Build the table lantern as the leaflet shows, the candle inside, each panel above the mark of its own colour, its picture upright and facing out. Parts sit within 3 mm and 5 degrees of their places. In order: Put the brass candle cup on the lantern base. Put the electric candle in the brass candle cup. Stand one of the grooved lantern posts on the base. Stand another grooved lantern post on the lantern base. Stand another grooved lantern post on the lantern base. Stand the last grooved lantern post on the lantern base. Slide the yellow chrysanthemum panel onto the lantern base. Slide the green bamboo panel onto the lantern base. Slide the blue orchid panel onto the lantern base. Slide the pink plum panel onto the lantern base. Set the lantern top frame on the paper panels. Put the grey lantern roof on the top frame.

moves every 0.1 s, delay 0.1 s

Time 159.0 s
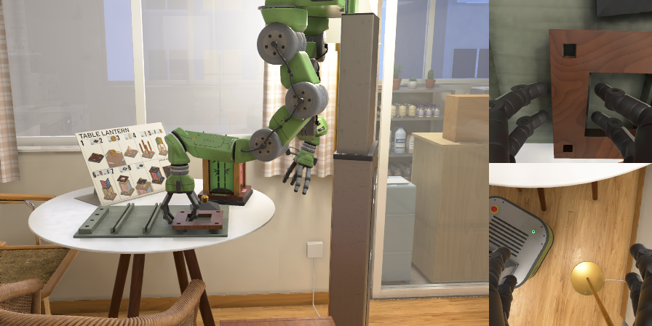C512 R550632754466594492477500597126t518426647i518574647m482574647r482426647e548558687 L447631650500600500600500501051t519533647i518467647m482466647r482533647e517564618

hold
Lt500494500i500505500m500505500r500495500
Lt500495500i500505500m500505500r500494500
Li500505500m500505500
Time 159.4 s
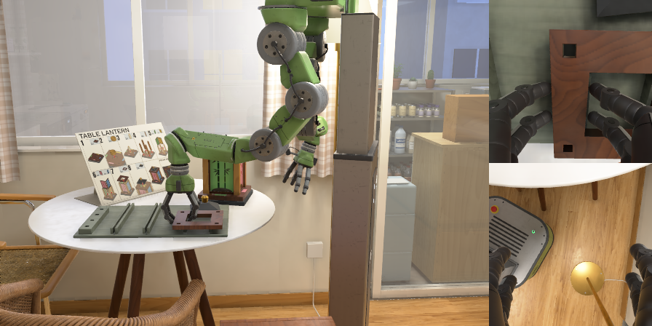C512 R550632754466594492477500597126t518426647i518574647m482574647r482426647e548558687 L447631650500600500600500501040t519527647i518471647m482471647r482529647e517564618

Lt500496499i500505499m500505499r500495499
Lt500489496i500516495m500515495r500485495
Lt500482494i500524492m500523492r500476491
L500497500t500484495i500521493m500521493r500479493
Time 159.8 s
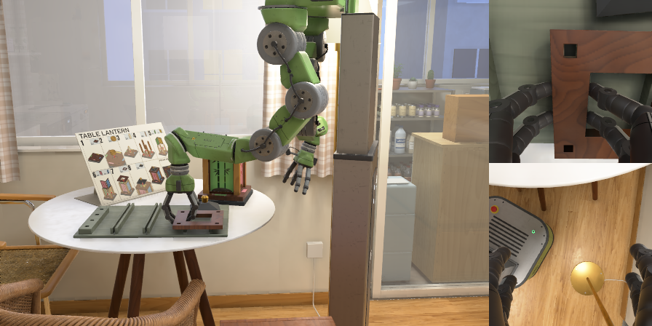C512 R550632754466594492477500597126t518426647i518574647m482574647r482426647e548558687 L447631650500600500600500501033t519524646i518475646m482475646r482524646e517564618

L500491500t500485495m500520494
L501483505t500487495i500519494m500518494r500482494
L504475512t500488496i500517495m500516495r500483495
L505467522500501500500t500489496i500516495r500484495
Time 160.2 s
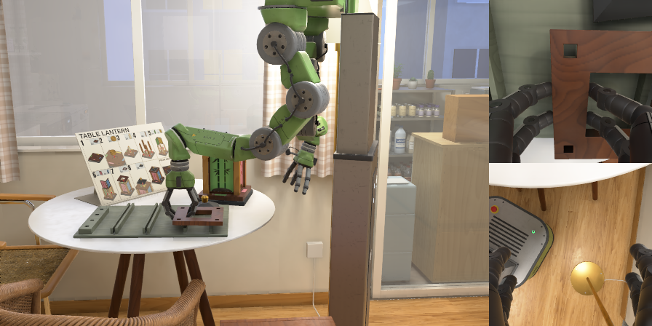C512 R550632754467594492477500597126t518426647i518574647m482574647r482426647e548558687 L447627651500600500600500501032t519524646i518475646m482475646r482524646e517563618

L507463531500502500500m500515496r500485495
L508461539500503500500i500515495
L509461542500503499500
L509460543500503499500t500488496i500517495m500516495r500483494
